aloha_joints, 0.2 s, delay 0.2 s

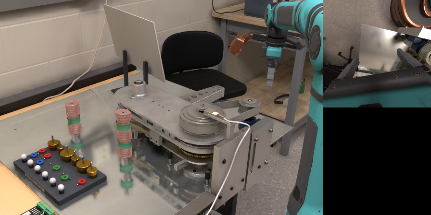R joints 74 -2 104 0 78 -74, 220 -551 222, 0 0 -100, 0 100 0, 110. Base. Camera 171 773 730, 30 -84 -45, -94 -33 0
[1.292, -0.031, 1.810, -0.001, 1.362, -1.292, 1.00, 0.000, 0.000, 0.000]

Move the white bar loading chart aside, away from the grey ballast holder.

[1.291, -0.031, 1.809, -0.001, 1.362, -1.291, 1.00, -0.031, -0.070, 0.099]
